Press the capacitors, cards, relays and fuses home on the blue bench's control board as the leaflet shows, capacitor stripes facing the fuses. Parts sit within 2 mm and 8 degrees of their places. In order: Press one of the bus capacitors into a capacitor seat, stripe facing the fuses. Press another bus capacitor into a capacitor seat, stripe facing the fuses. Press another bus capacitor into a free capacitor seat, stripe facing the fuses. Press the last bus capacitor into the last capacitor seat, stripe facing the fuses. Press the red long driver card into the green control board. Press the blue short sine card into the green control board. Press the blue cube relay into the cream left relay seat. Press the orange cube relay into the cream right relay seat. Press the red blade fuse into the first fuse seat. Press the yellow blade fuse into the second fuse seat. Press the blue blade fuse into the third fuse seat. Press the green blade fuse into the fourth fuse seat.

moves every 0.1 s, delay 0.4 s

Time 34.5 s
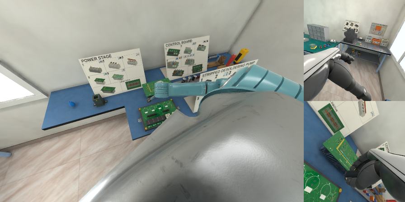C556 R521634359533593513483493598021t514529624i521564624m504567625e582581321 L380565250440564548562500579096t515512623i521394624m504394625e390499201 E456556

R532502541499506496500t502524491i499488496
R534506539500506497500
R536511537500505498500t502523492e502492504
R535517534500504499500
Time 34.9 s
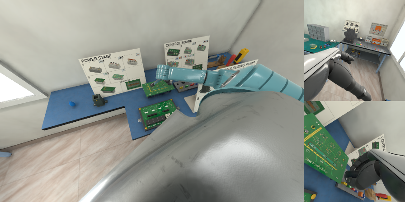C556 R532628378545589504494498600021t514529624i521563624m504567625e581576326 L380565250440564547562500579096t515512623i521394624m504394625e390499201 E456556

R528527526501503500500
R520535518501503500500t502522492i499489496
R511537509
R503533503
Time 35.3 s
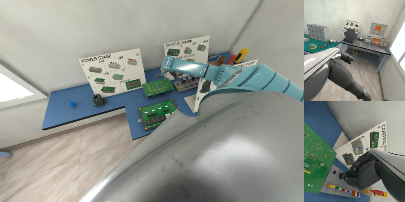C556 R547630394550587499503500600021t514529624i521564624m504567625e581572328 L380565250440564547562500579096t515512623i521394624m504394625e390499201 E456556

R499529499
R499524499
R499514499
Rt501516495i499493498m501491496
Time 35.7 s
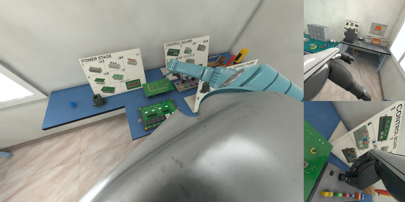C556 R557643403550587496508500600021t514529624i521564624m504567625e576577328 L380565250440564547562500579096t515512623i521394624m504394625e390499201 E456556

Rt500515495i499494498
hold
Rt501517495i500492498
R499503501500499501500t501519494i500491497m501490496
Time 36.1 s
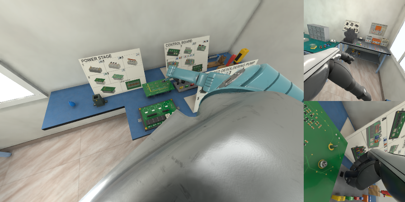C556 R557653403550587497508499600021t514529624i521564624m504567625e572581327 L380565250440564547562500579096t515512623i521394624m504394625e390499201 E456556

R499505501t501521493i500489497m501489496
R499506501t501522493i499490497
R499505501
R499504500
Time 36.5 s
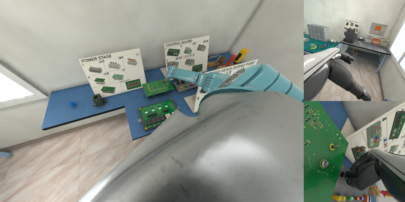C556 R556653403550587497508499600022t514529623i521564624m504567625e572582326 L380565250440564547562500579096t515512623i521394624m504394625e390499201 E456556

R500504500
Rt502521493i499491497
hold
hold
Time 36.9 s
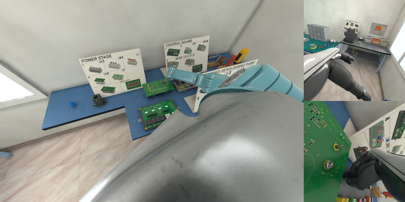C556 R556655403549587497507499600021t514529624i521563624m504567625e571582326 L380565250440564547562500579096t515512623i521394624m504394625e390499201 E456556

R500501500t502520493
R500503500
hold
hold
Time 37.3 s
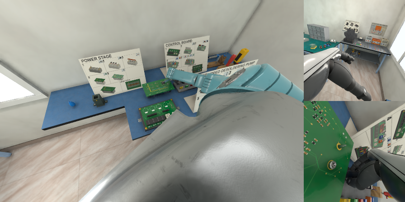C556 R556656403549587497507499600021t514529624i521564624m504567625e570583326 L380565250440564547562500579096t515512623i521394624m504394625e390499201 E456556

hold
Rt501510497i500496499m500495498
Rt500500501i500499500m500499500
Rt500499500i500501500m500501500
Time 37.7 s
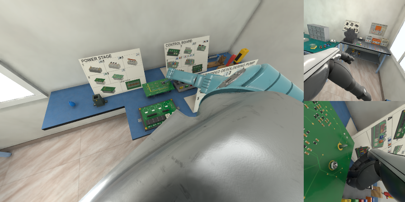C556 R556657403549587497507499600021t514529624i521564624m504567625e570583326 L380565250440564547562500579096t515512623i521394624m504394625e390499201 E456556

Rt500499500i500502500m500502500
Rt500499499i500503500m500503500
Rt500498500i500503500m500503500
Rt501494500i500506500m500504500
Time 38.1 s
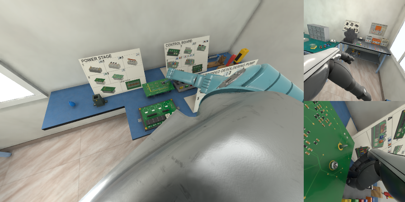C556 R556657403549587497507499600024t514527624i521564624m504568625e570583326 L380565250440564547562500579096t515512623i521394624m504394625e390499201 E456556

Ri500505501
Ri500504501
hold
R500495500i500501500
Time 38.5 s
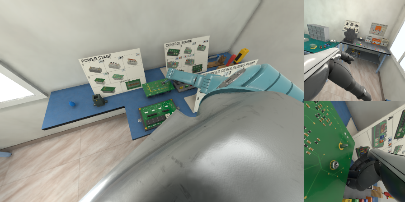C556 R556657403549587497507499600029t513525624i521567624m504571625e570583326 L380565250440564547562500579096t515512623i521394624m504394625e390499201 E456556

R500485500
R500479500t501500501
R500478500
R500483500
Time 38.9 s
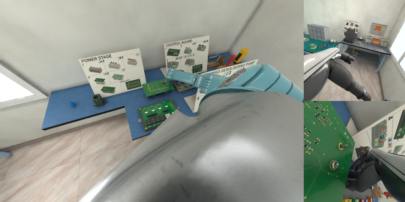C556 R556657403549587497507499600037t514521624i521572625m504573625e570583326 L380565250440564547562500579096t515512623i521394624m504394625e390499201 E456556

hold
hold
hold
hold
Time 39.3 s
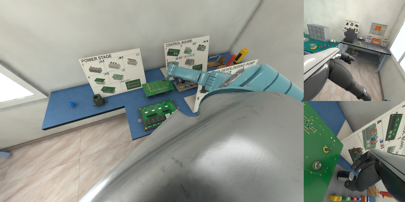C556 R556648403549587498507499600038t515520625i521573625m504573625e574580327 L380565250440564547562500579096t515512623i521394624m504394625e390499201 E456556

Re501493504
Re502486509
Re502482511
R500500500e501483511
Re500483511
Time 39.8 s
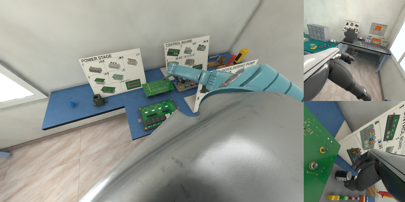C556 R556648403549587497507499600038t515521625i521573625m504573625e575579327 L380565250440564547562500579096t515512623i521394624m504394625e390499201 E456556

Re499484510
Re498485509
Re497486509
Re497487508
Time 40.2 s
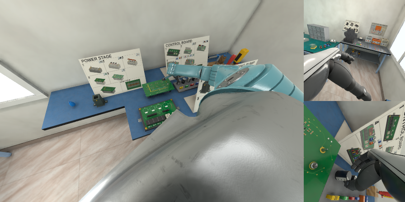C556 R556648403549587498507499600038t515521625i521573625m504573625e575573331 L380566250440564547562500579096t515512623i521394624m504394625e390499201 E456556

Re496487508
Re496488507
Re495488507
Re494488507
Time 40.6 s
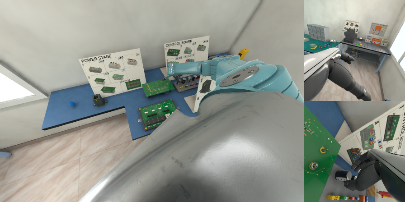C556 R556648403549587498507499600038t515521625i521573625m504573625e574566335 L380566250440564547562500579096t515512623i521394624m504394625e390499201 E456556

R500500500e493489507
Re494489506
Re493489506
Re492489506
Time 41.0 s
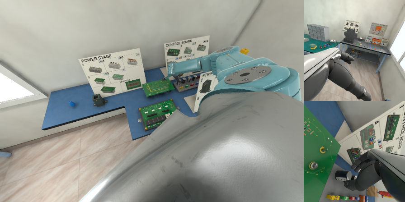C556 R556647403549587497507499600038t515521625i521573625m504573625e573561339 L380565250440564547562500579096t515512623i521394624m504394625e390499201 E456556

Re491489506
Re491489506
Re490489506
Re488489506
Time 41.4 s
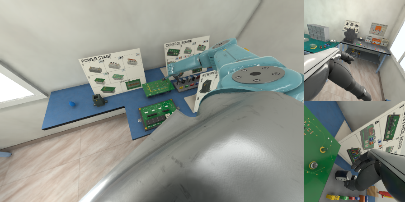C556 R556648403549587497507499600038t515521625i521573625m504573625e570556341 L380566250440564547562500579096t515512623i521394624m504394625e390499201 E456556

Re491491504
hold
hold
hold
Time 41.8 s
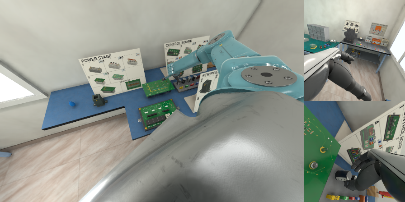C556 R556648403549587498507499600038t515521625i521573625m504573625e566552344 L380565250440564547562500579096t515512623i521394624m504394625e390499201 E456556

R501489500500501501500
R501478501500503504500e521491495
R502472502500505508500e528489492
R503471502500506512500e530488490
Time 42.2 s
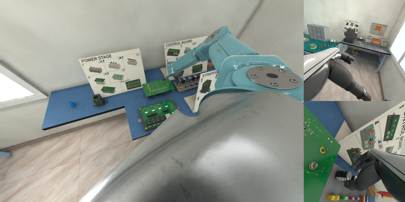C556 R556647403549587498507499600038t515521625i521573625m504573625e563549345 L380566250440564547562500579096t515512623i521394624m504394625e390499201 E456556

R500477499501508514500e526490490
R497486495502509515500
R497498494503509515500
R499509495503508515500
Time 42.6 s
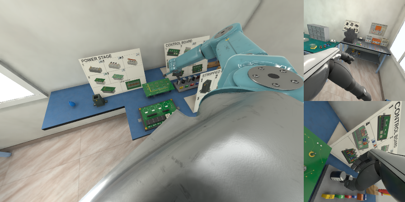C556 R556640403544590496511499599038t515521625i521573625m504573625e571546343 L380565250440564547562500579096t515512623i521394624m504394625e390499201 E456556

R504519498504506514500
R509523502504504513500
R510523504503503511500
R508520504503503508500
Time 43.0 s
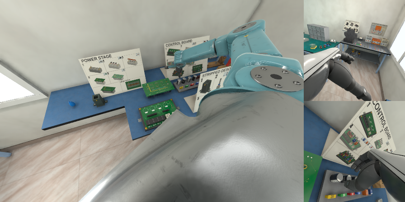C556 R555634402522597495523500597038t515521625i521573625m504573625e580543339 L380565250440564547562500579096t515512623i521394624m504394625e390499201 E456556

R504512502
R501504500
hold
hold
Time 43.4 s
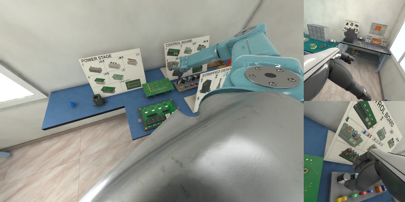C556 R557643402503600499530500595038t515521625i521573625m504573625e582545338 L380565250440564547562500579096t515512623i521394624m504394625e390499201 E456556

R502504501
R504509502
R503511501
R501511500
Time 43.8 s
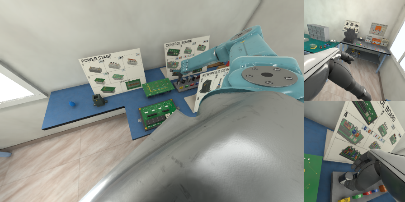C556 R558646403500600500531500595038t515521625i521573625m504573625e581547338 L380565250440564547562500579096t515512623i521394624m504394625e390499201 E456556

R500511500
R500510500
R500506500
hold
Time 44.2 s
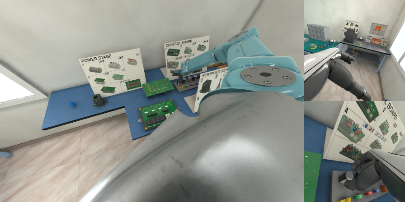C556 R559649403500600500531500595038t515521625i521573625m504573625e580548338 L380565250440564547562500579096t515512623i521394624m504394625e390499201 E456556

hold
hold
Rt500506500i500495500m500494500
Ri500490500m500489500
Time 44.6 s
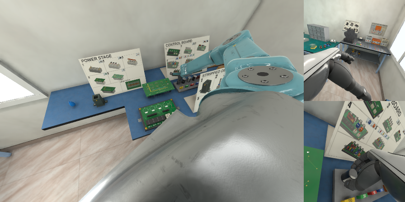C556 R559653403500600500531500595038t515521625i521573625m504573625e578550339 L380565250440564547562500579096t515512623i521394624m504394625e390499201 E456556

Rt500506500i500495500m500495500
Rt500506500i500495500m500495500
Rt501509498i500495499m500499499
Rt502522493i500486496m500494498
Rt503532487i499478492m500491496
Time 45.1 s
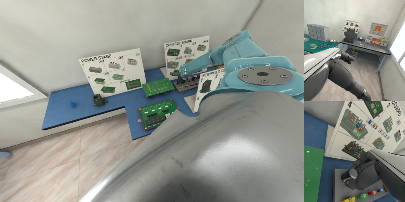C556 R559653403500600500531500595029t515525625i521568625m504568625e578550339 L380565250440564547562500579096t515512623i521394624m504394625e390499201 E456556

Rt503527489i499480492
R500497501t503526491i499479493m500491497
R500490501t503524492i499481494m501492497
R500482500t503523492m501493498
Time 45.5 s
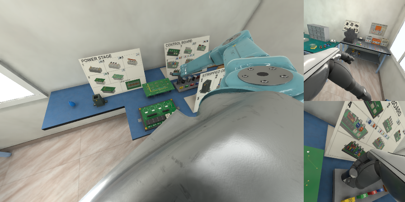C556 R559653403500600500531500595023t515528625i521567626m504564625e578550339 L380565250440564547562500579096t515512623i521394624m504394625e390499201 E456556

R500477500t503522493i498484495m501494498
R500476500t503515496i498488497m500496499
R500478500t503513497i499489497m500497499
R500484500t502512497
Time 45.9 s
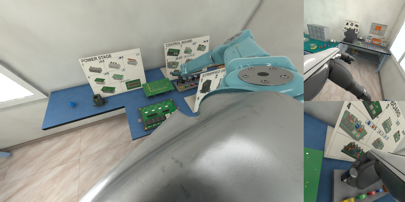C556 R559651403500600500531500595021t514529624i522566626m504563625e579549339 L380565250440564547562500579096t515512623i521394624m504394625e390499201 E456556

Rm500498499
R499498500t502512497i499489497
hold
hold
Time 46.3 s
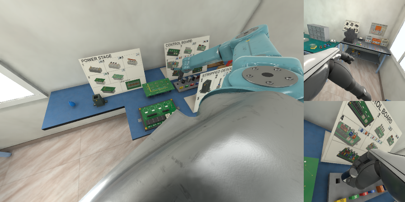C556 R559641403500600500531500595022t515528624i521567626m504563625e584545336 L380565250440564547562500579096t515512623i521394624m504394625e390499201 E456556

R499489499
R496477497500499500500
R487473488500497500500
R475474478500496500500
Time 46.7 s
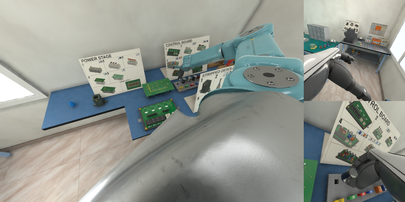C556 R559639403500600500531500595022t515528624i522567626m504563625e585544336 L380565250440564547562500579096t515512623i521394624m504394625e390499201 E456556

R467479471500495500500t501513497i499488497
R464484467500494500500t501515496i499487496m501497499
R463488464500494500500t502517495i499486496
R463492463500494501500
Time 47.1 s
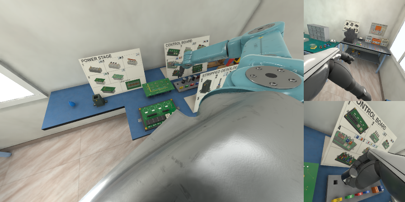C556 R556632401500600500529500596022t516528624i521567626m504563625e589542333 L380565250440564547562500579096t515512623i521394624m504394625e390499201 E456556

R464496461500494501500
R466500460500494501500t502518495m500496499
R466503460500494501500e484503512
R466507460500493500500e478504515
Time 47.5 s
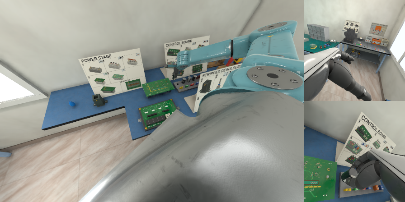C556 R541624387500600501522499598022t515528624i521566626m504563625e592540331 L380565250440564547562500579096t515512623i521394624m504394625e390499201 E456556

R466510462500493500500e472507517
R466514462500494501500t502517496m500497499e466510518
R465516464500494501500
R464519466500494501500
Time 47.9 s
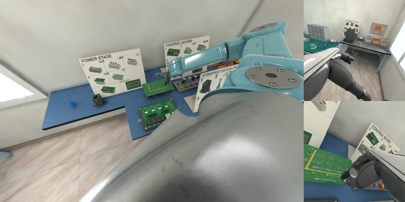C556 R526624370499600502513498599022t515528624i521566626m504563625e588542334 L380565250440564547562500579096t515512623i521394624m504394625e390499201 E456556

R464522468500494500500t502515496i499488496
R464523471499494500500t502514496m501498499
R466524474499495501500t502513496i499489496e456522503
R471525478500495501500i499489497e460520500
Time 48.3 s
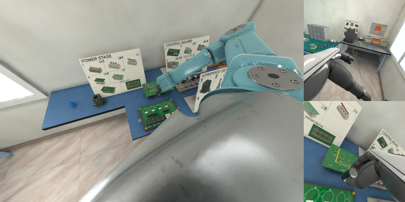C556 R511629354498600503503497600022t515528625i521566626m504563625e573546342 L380566250440564547562500579096t515512623i521394624m504394625e390499201 E456556

R481525485500496500500t502515496i499488497
R490521492t503519495i499485496m500496499
R497513497t503521494i499484495
Rt502517495i499486495m500497499
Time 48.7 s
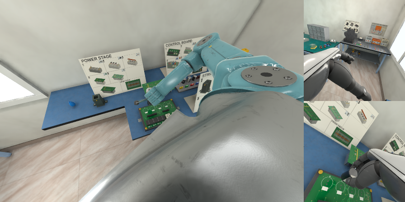C556 R495639342497600502495498600022t515528625i521566625m504563625e554556346 L380566250440564547562500579096t515512623i521394624m504394625e390499201 E456556

Rt502516495i499487496
Rt502515496
Rm500498499
R500503500
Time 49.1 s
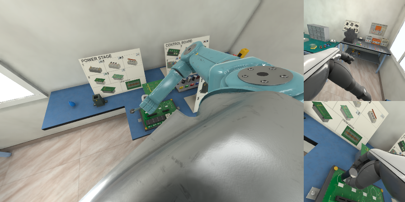C556 R490648337497600502491498600022t516528625i521566626m504563625e546562344 L380565250440564547562500579096t515512623i521394624m504394625e390499201 E456556

R500507500
R500508500
R500506499
R500503500
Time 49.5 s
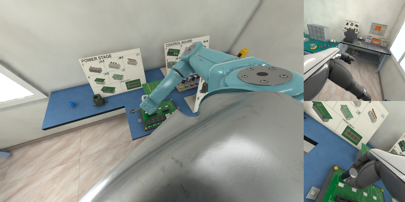C556 R490648337497600502491498600022t516528625i521566626m504563625e546562344 L380565250440564547562500579096t515512623i521394624m504394625e390499201 E456556

Rt502517495i499485496m500497500
Rt502520494i499484495m500497499
hold
Rt501519494
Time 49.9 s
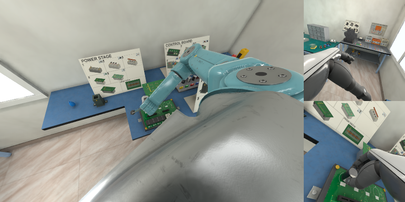C556 R490650337497600502491498600022t516528625i521566626m504563625e545564344 L380565250440564547562500579096t515512623i521394624m504394625e390499201 E456556

R500502498500497499500i500485495
R500502497500495499500
R500501498500496500500
hold
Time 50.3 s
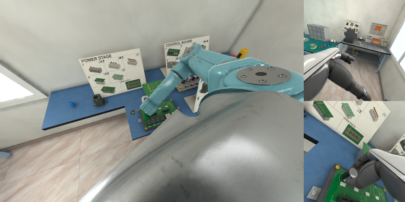C556 R490650337497600502491498600022t516528624i520566626m504562625e545564344 L380565250440564547562500579096t515512623i521394624m504394625e390499201 E456556

R500501500500502500500t501520494i499483494
R500501501500505500500
R501501501499506500500
R501501501499506500500m501496499
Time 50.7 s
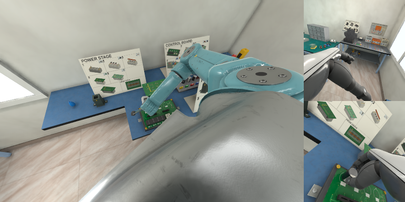C556 R489650337497600503487497599021t516528624i521567625m504563625e545563344 L380565250440564547562500579096t515512623i521394624m504394625e390499201 E456556

R501501501500504500500t501521493i500482494
hold
R501501500
R502501499
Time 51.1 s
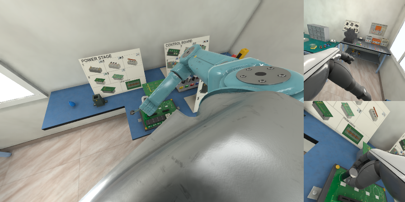C556 R490650337497600502493498600021t516528624i520566625m504563625e545564344 L380565250440564547562500579096t515512623i521394624m504394625e390499201 E456556

R501501499500498500500
R500501499500495500500
R500501498500493500500e501495502
R500501498500493500500
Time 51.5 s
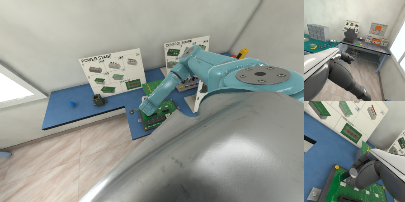C556 R490650337497600502496497600021t515528624i521566625m504563625e544565344 L380565250440564547562500579096t515512623i521394624m504394625e390499201 E456556

hold
R499501499
R499501500499502499500
R500501501499505499500
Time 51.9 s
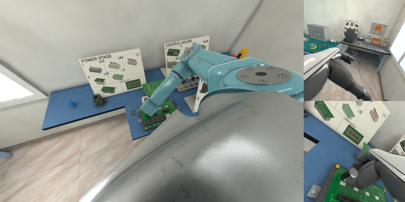C556 R490651337497600503489497599021t516528624i521566625m504563625e545564344 L380565250440564547562500579096t515512623i521394624m504394625e390499201 E456556

hold
hold
hold
R500504500
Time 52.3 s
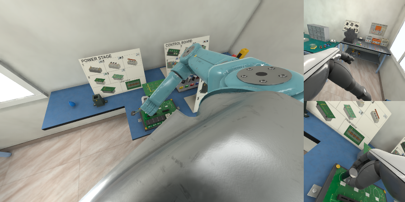C556 R490650337497600503489497599021t516528624i521566625m504563625e545563344 L380566250440564547562500579096t515512623i521394624m504394625e390499201 E456556

R500506500
R500507500
R501509500
R501511500t500523493
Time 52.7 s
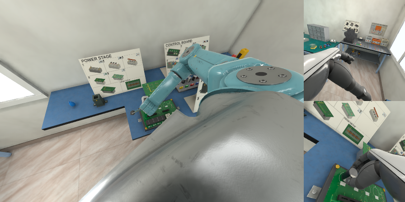C556 R490651337497600502491497600021t516528624i521566625m504563625e544564344 L380566250440564547562500579096t515512623i521394624m504394625e390499201 E456556

R501510500500500500500i500481494
Rt502523493m500498500
Rt505520494i499483495m500500501
Rt505519494i498484495
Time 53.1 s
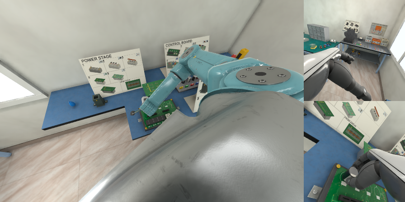C556 R490652337497600502491497600021t515528624i521566625m504561624e544564344 L380566250440564547562500579096t515512623i521394624m504394625e390499201 E456556

Rt505517495i498484495m500501500
Rt505514496i499486496m500501500
R501501500
R500497500m500501500
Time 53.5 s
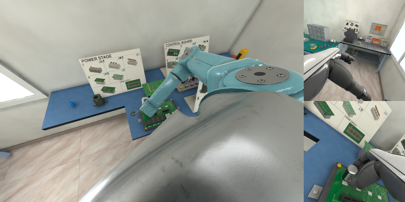C556 R490653337497600503491497600018t513530624i521566625m505560625e544565343 L380566250440564547562500579096t515512623i521394624m504394625e390499201 E456556

R500492500t505513497m500498499
R499488500t505511497i499486496
R499486501t504506499i500490498m500500499
R500486501t502505499i500492498m500502500e501491503
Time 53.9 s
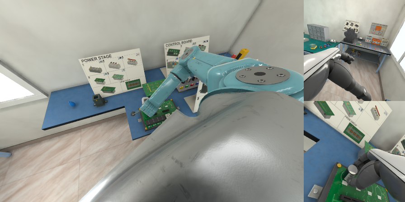C556 R490653337497600502491497600019t513530624i521567625m504561625e544565343 L380566250440564547562500579096t515512623i521394624m504394625e390499201 E456556

R500491501
R500497500t501507499
Rt501508498
Rt501509498i499492498
